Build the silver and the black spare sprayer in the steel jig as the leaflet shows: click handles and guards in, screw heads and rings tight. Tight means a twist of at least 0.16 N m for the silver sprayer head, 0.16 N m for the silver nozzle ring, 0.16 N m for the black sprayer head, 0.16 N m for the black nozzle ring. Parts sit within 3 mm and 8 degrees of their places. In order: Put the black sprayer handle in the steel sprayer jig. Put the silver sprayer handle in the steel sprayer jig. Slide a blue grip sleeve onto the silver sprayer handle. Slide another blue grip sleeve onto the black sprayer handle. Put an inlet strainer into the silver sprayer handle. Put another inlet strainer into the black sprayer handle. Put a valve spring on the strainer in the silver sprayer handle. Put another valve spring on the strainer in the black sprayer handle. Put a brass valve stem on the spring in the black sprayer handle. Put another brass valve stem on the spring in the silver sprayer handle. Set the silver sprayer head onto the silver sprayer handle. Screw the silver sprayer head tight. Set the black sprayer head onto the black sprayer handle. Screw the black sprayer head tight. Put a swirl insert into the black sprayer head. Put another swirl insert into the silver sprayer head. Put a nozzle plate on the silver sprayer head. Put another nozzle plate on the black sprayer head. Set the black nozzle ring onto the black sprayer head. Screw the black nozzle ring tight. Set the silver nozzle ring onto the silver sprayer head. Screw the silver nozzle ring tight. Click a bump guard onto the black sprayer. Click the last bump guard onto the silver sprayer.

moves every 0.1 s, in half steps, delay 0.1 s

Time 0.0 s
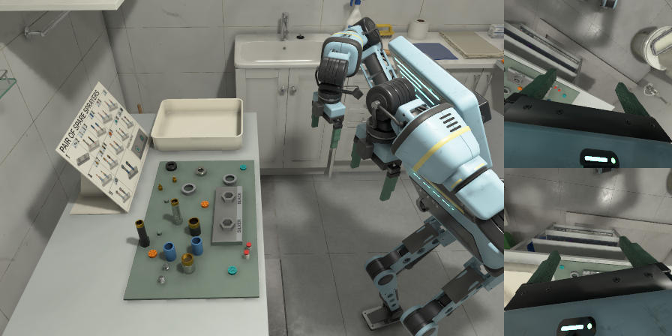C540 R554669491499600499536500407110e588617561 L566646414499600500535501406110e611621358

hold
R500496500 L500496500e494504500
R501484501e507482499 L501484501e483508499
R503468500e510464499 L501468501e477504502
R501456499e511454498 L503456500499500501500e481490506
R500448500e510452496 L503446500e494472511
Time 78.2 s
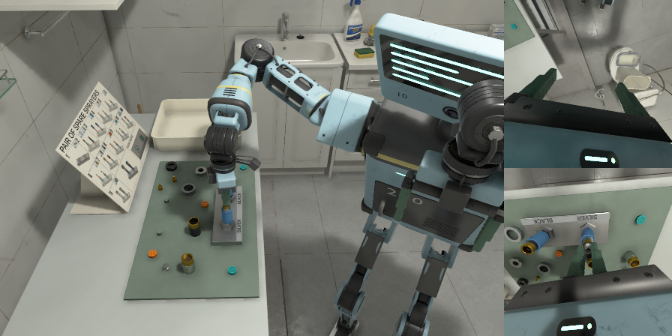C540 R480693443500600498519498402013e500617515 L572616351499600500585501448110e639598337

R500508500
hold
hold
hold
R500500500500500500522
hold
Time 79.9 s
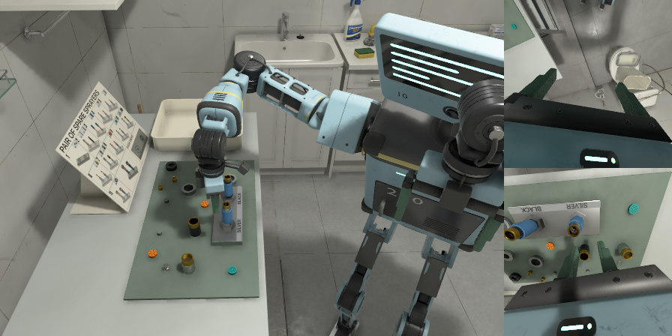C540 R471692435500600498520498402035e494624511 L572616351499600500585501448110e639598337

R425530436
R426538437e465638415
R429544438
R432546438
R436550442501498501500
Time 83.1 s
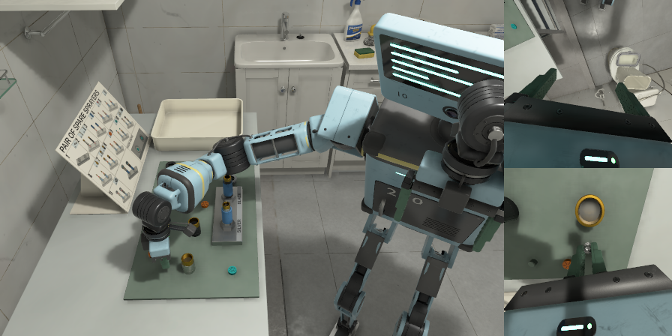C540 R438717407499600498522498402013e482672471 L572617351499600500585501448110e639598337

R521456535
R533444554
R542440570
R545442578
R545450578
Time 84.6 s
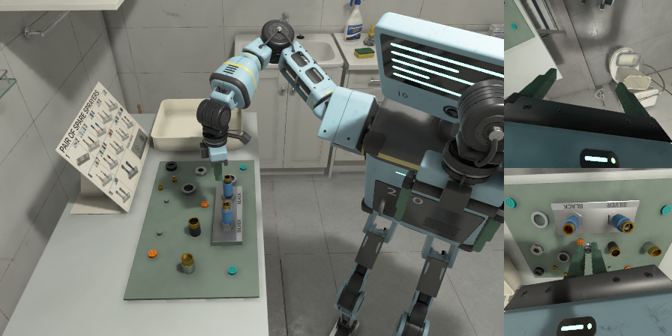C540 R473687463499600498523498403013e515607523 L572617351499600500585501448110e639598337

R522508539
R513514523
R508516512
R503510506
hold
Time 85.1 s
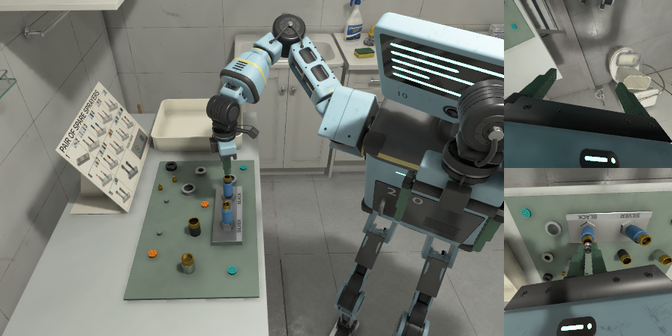C540 R479690472500600498523498403013e524604528 L572617351499600500585501448110e639597337

hold
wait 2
R500500500500498500500
hold
hold
R499510499
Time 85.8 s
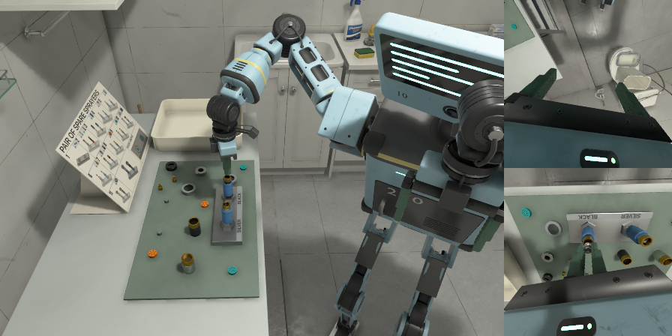C540 R479690473500600498524498403013e524604528 L572616351499600500585501448110e639597337

R499516499
R500514500
R500508500
R499504499
R497502500
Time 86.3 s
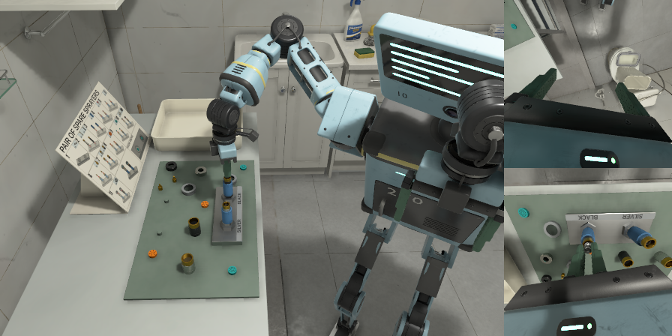C540 R479692472500600498524498403013e522604527 L572617351499600500585501448110e639597337

R500502500
hold
R503500500
R501500501
R499502501
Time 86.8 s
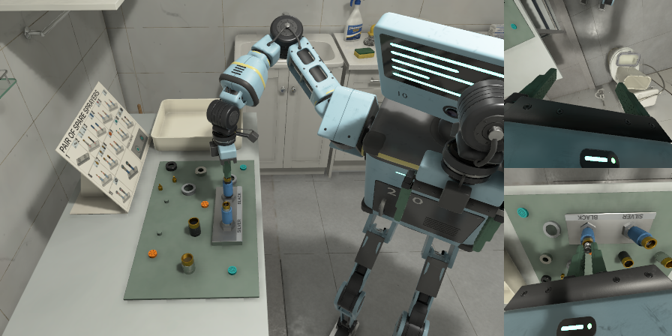C540 R479693472500600498524498403013e522604527 L572616351499600500585501448110e639597337

hold
R500502500
hold
hold
hold
R500504500
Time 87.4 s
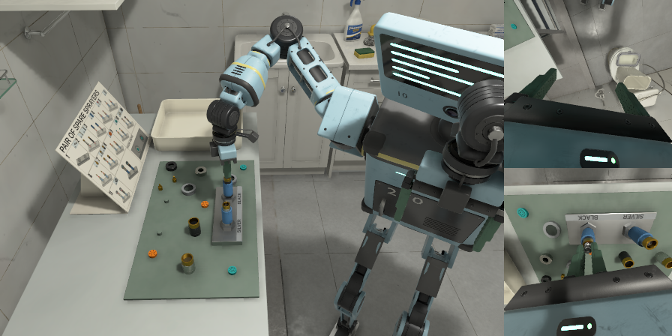C540 R479693472500600498524498403013e522605527 L572616351499600500585501448110e639597337

R500508500
R500510500
R500508500
hold
hold
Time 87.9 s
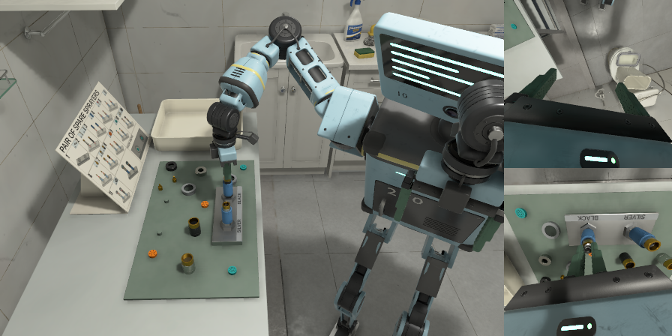C540 R479695472500600498524498403013e521605527 L572616351499600500585501448110e639597337

hold
R500500500500500500518
hold
hold
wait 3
R497492500500500500505
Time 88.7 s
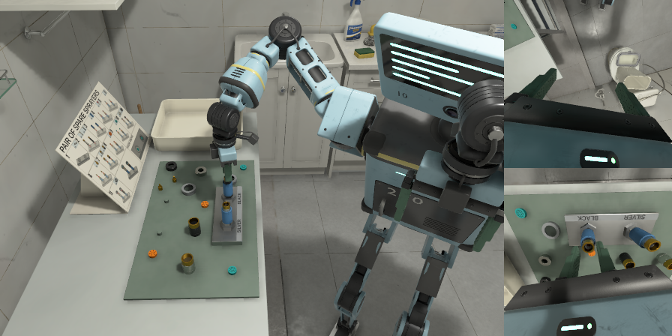C540 R479695472500600498524498403031e521605527 L572616351499600500585501448110e639597337

R493484504
R478482512
R459484521e497512503
R436496531e484520501
R419508542e472526496
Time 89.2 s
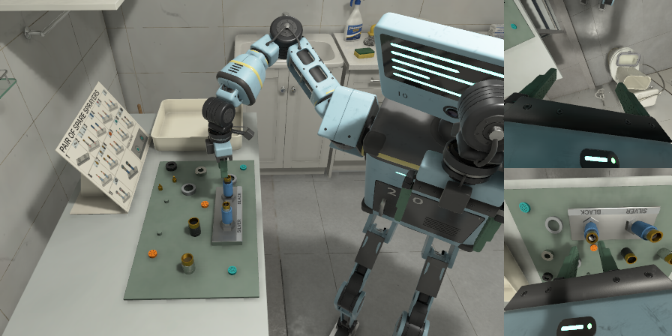C540 R475692474500600498524498403036e522606527 L572616351499600500585501448110e639598337

R412520546
R413528547
R415534546501498501500
R415538546
R416544545
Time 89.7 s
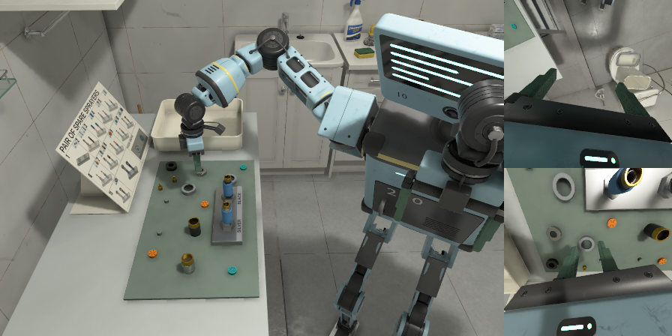C540 R453696485501600498524498403036e512614525 L572616351499600500585501448110e639598337

R420548540
R432550535
R446548527
R465538518
R480528510
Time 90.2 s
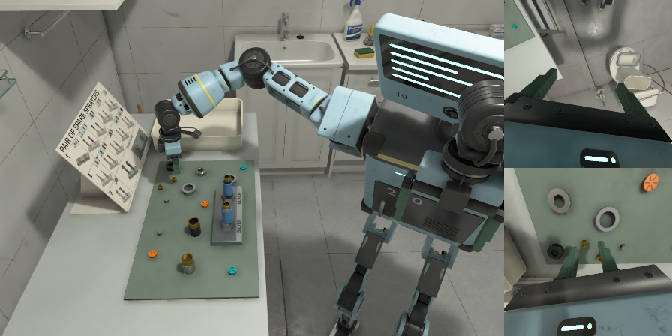C540 R431710497500600498525498403036e500627519 L572617351499600500585501448110e639598337

R490522507
R493520504
R496512501500498500500
hold
R500500500
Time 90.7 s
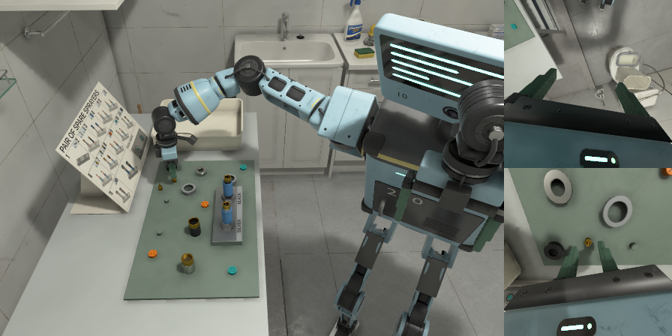C540 R428715498500600498525498403036e497631517 L572616351499600500585501448110e639598337

hold
hold
R500508500
R500518500500498500500
R500528500
R501532501
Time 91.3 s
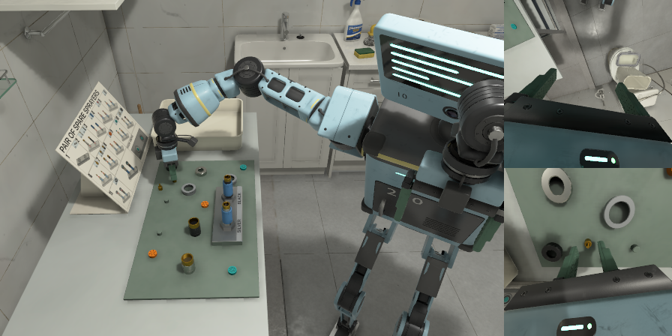C540 R428718498500600498526498404036e497631516 L572616351499600500585501448110e639598337

R500526500
R500516500
hold
hold
R500500500
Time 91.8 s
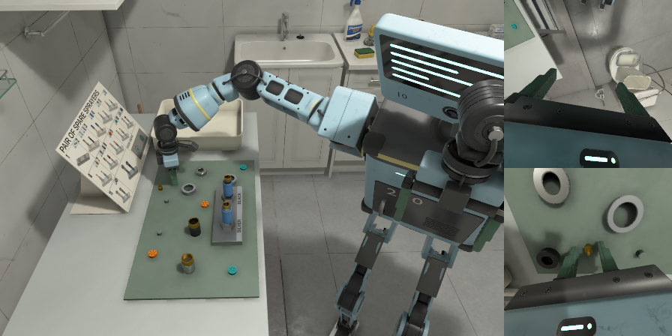C540 R428723498500600498526498404036e495633515 L572616351499600500585501448110e639598337

R500500500501500501475
hold
hold
hold
hold
hold
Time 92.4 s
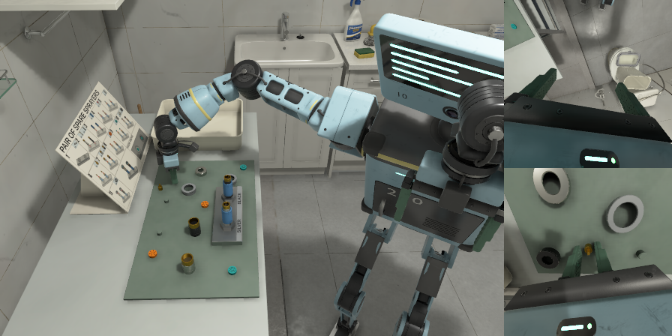C540 R428723498499600499526499404025e495633515 L572616351499600500585501448110e639598337

hold
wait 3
R501490499
R506480497
R513470493
R523460487499498499500
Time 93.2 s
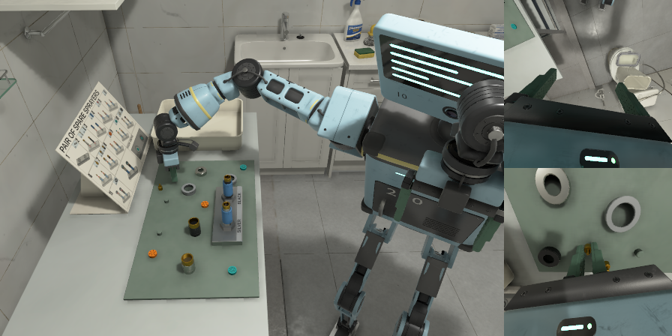C540 R429721498499600499526499403013e496632516 L572617351499600500585501448110e639598337

R543446476
R562436467
R574432462e551446532
R577436459
R580440457
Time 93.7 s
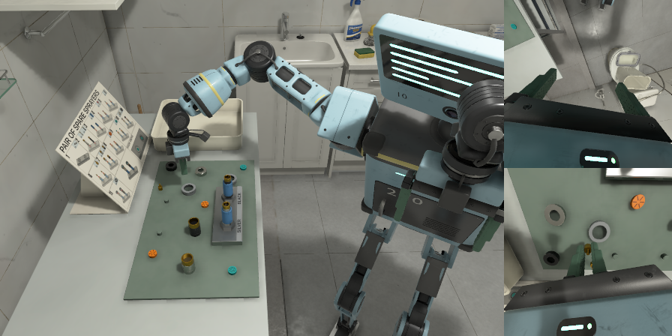C540 R442706491500600498527499404013e506620522 L572616351499600500585500448110e639598337

R583446457
R587450456
R588454454499498499500
R583464457
R574476459
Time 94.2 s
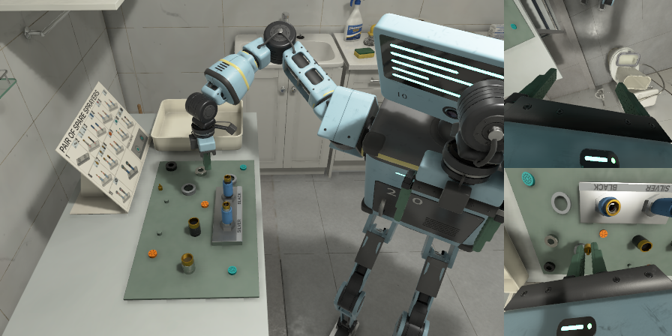C540 R464692480500600499528499404013e519607527 L572617351499600500585500448110e639598337

R558490468e520490506
R541502479
R522512488
R510516493500500500500
R504510496
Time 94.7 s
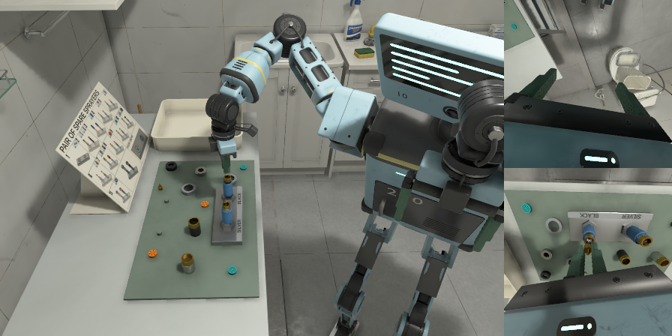C540 R478690473500600498528498404013e524604528 L572616351499600500585501448110e639598337

hold
R500500500
hold
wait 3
R500508500
R500516500
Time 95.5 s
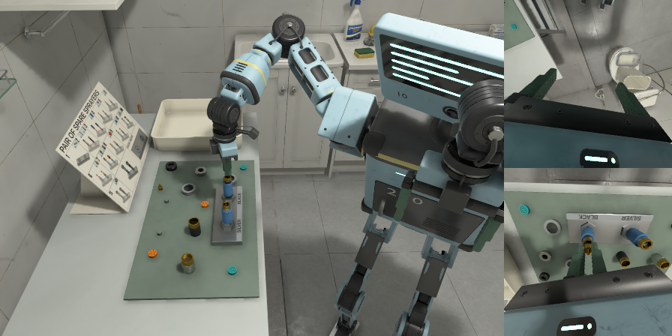C540 R479691472500600498528498404013e523604528 L572616351499600500585501448110e639598337

R500516500
R500510500
R499504501
R497502500
R501500499
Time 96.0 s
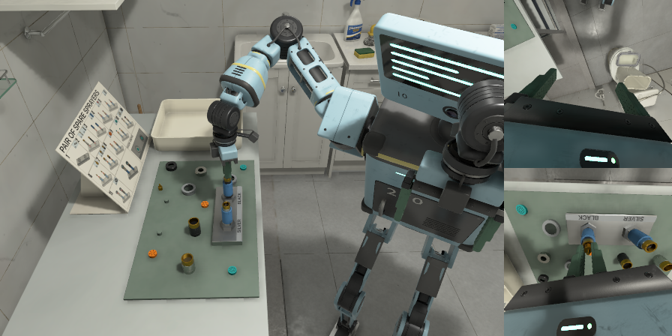C540 R479694472500600498528498404013e522605527 L572616351499600500585501448110e639598337

hold
R501502501
R500502503
hold
R499502499
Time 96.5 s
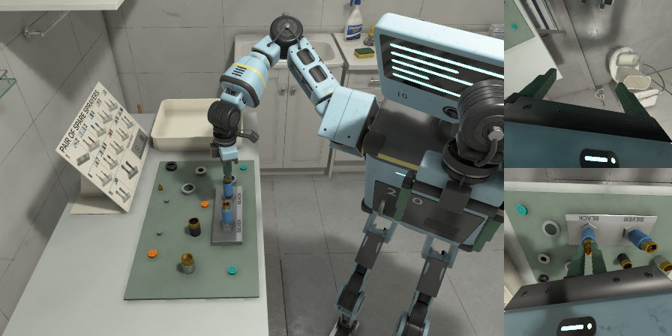C540 R479694473500600498528498404013e522605527 L572617351499600500585501448110e639598337

hold
hold
hold
R500502500
R500506500
hold
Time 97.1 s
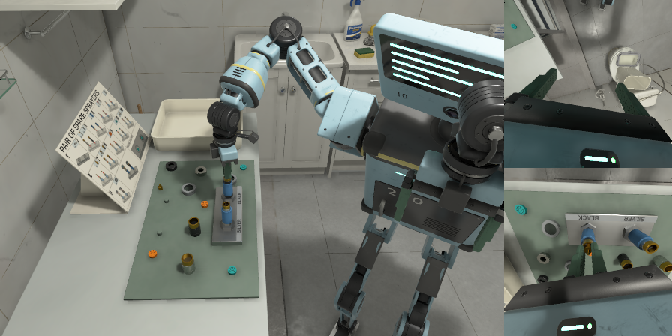C540 R479695472500600498528498404013e522605527 L572616351499600500585501448110e639598337

hold
hold
R501500501501500501522
hold
R500500500
hold
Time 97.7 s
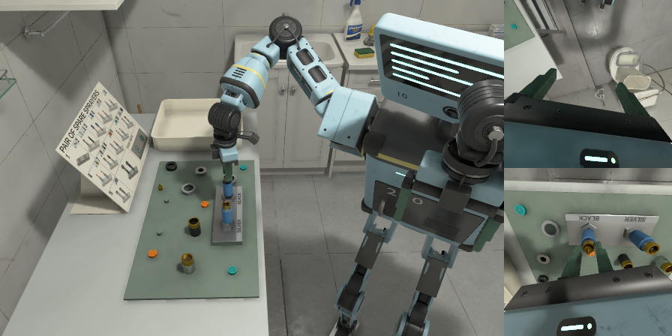C540 R479695472499600499528499404033e522605527 L572616351499600500585501448110e639598337

hold
hold
R497492500
R490484501
R471480507
R448484515
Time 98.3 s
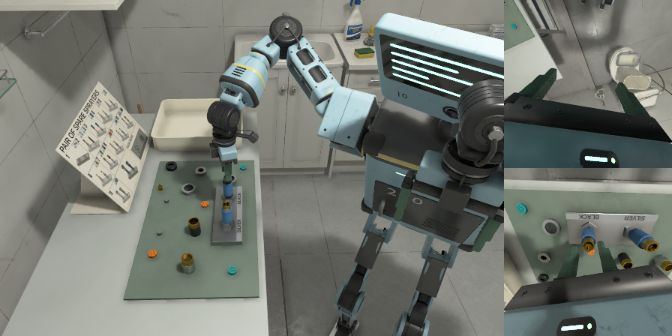C540 R478694473499600499528499404035e522605527 L572616351499600500585501448110e639598337

R423496519499500499500
R404508526
R397520527
R397526527
R398532525501498501500
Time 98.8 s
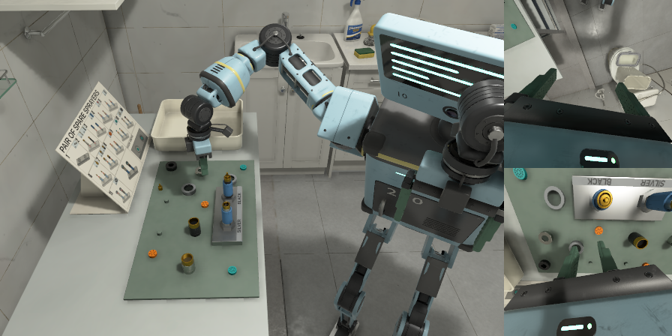C540 R457694478500600498528498404035e513611524 L572616351499600500585501448110e639598337

R400536527
R400542527
R404546526
R417550522
R430548518
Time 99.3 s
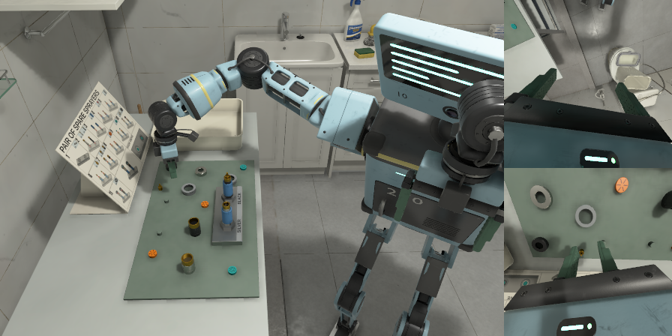C540 R430704485500600498529498404035e497626516 L572616351499600500585501448110e639598337

R451540512500498503500
R471532507
R486524505
R491520502
R496512501
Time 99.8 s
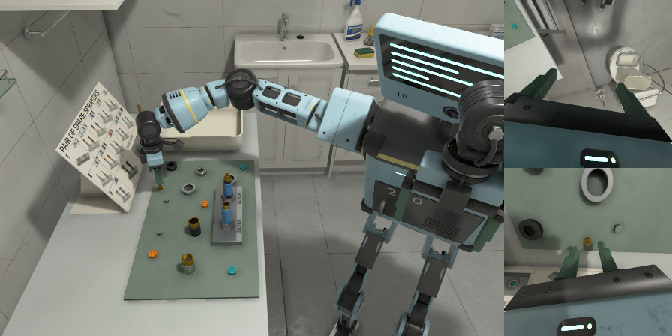C540 R418713488500600498530498405035e490638508 L572616351499600500585501448110e639598337

hold
hold
R500500500
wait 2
R500508500
R500518500500498500500
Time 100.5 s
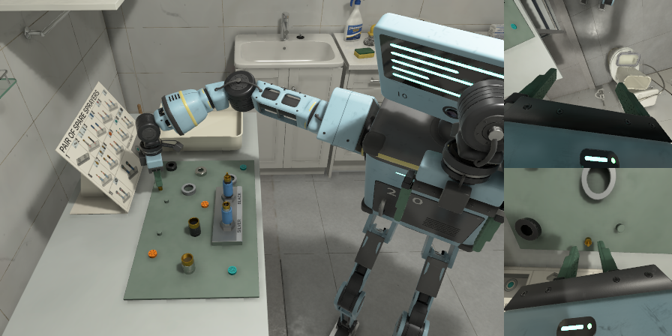C540 R417715488499600498530498405035e490639508 L572616351499600500585501448110e639598337

R500528500
R500532500500498500500
R500526500
R500516500
R500508500
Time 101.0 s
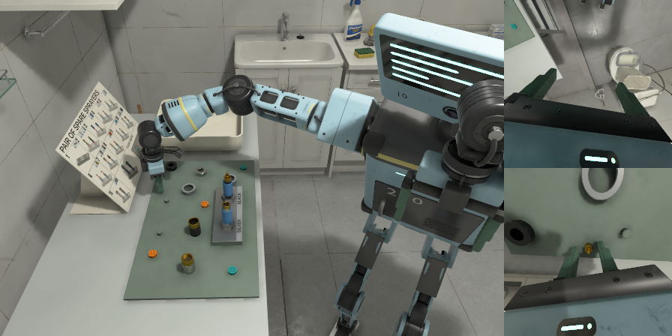C540 R417722488499600498531498405035e489641506 L572617351499600500585501448110e639598337

hold
hold
R500500500500500500476
hold
hold
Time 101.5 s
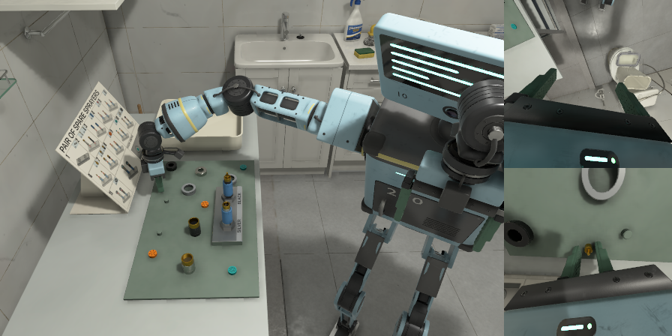C540 R417723488499600498531498405020e488642506 L572616351499600500585501448110e639598337

hold
hold
R500498500500500500497
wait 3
R510494491500496500500
R523484481500492500500
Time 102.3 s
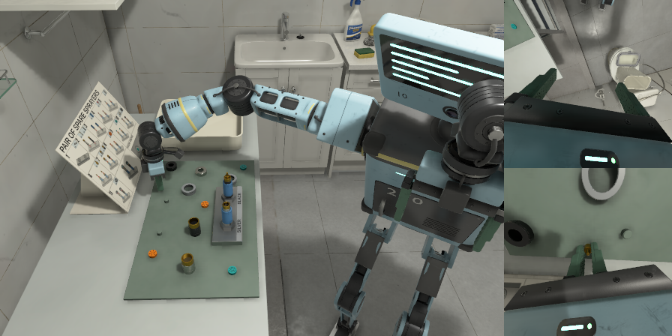C540 R417723488499600498531498405013e488642506 L572616351499600500585501448110e639598337

R544468468500488500500
R560456456500484500500
R570450449500480500500e531450534
R573450446500478497500
R576452444499478499500
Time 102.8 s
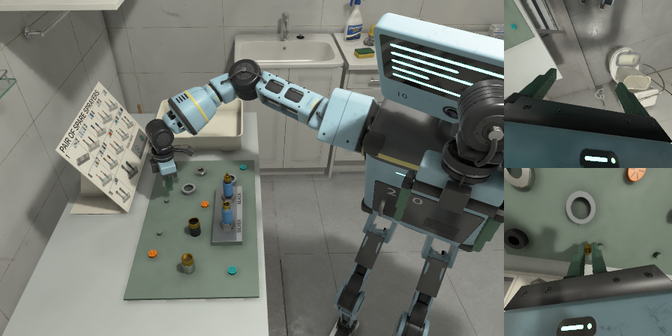C540 R428715480499600498541499409013e494630513 L572616351499600500585500448110e639598337

R576452444499478499500
R576452444499478499500
R573452444500478500500
R575454442500478500500
R576456441500480497500
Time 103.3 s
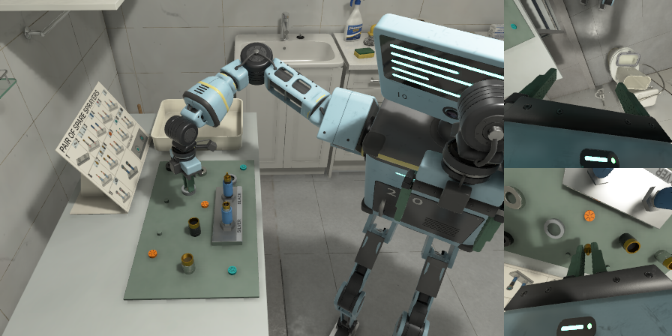C540 R449702466499600498559499419013e501620518 L572616351499600500585500448110e639598337

R577458442500480497500e505496506
R577462442499478499500
R572468445499480499500
R564478452500484497500
R548490464499488499500
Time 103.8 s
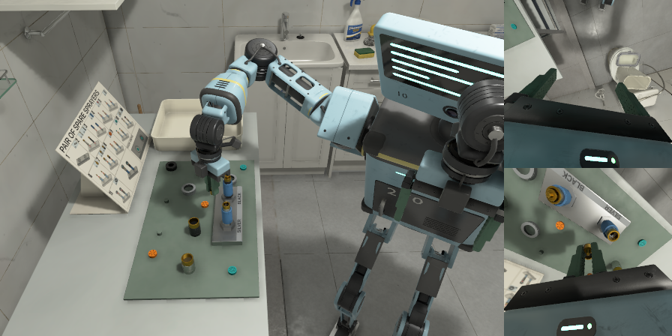C540 R471690449499600498575499434013e503618519 L572616351499600500585501448110e639598337

R532502476500490500500
R519510485500494500500
R510512491499496499500
R504508496
hold
